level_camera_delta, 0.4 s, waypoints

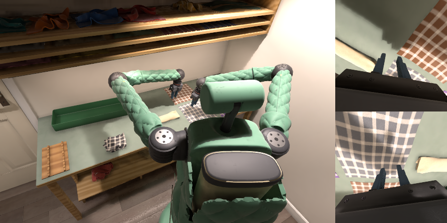R 252 950 1133, -15 99 4, -69 -8 -72, 31. L 92 949 1221, -14 99 -7, 71 15 69, 31. Base. Camera 1045, 3 68 74, 100 -4 0

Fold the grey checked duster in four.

R579511520500453483503 L521504467511449487503
